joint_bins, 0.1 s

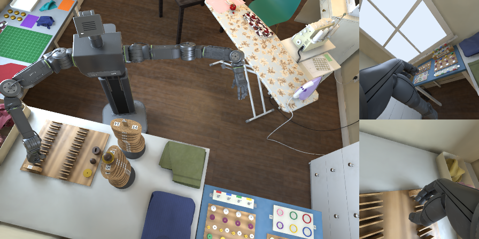R joints 100 54 -126 79 -102 65 -83, 561 -414 198, -11 24 -96, 39 -88 -27, 27, tips 12 20 105, 17 59 106, 4 59 106, -10 60 102, -23 61 92. L joints 143 84 -112 35 107 -73 -48, 399 755 490, 30 3 -95, -95 -9 -30, 81, tips 13 10 103, 18 -89 104, 3 -90 105, -11 -90 102, -24 -88 86. Torso joints 837. Base. Camera 1013 237 1569, -40 14 -90, 15 98 8

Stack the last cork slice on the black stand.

122 128 132 125 118 127 118 86 128 128 128 128 128 128 128 128 128 128 128 128 128 128 128 128 128 128 128 128 128 128 255 128 128 128 128 128 128 128 128 128 128 128 128 128 128 128 128 128 128 128
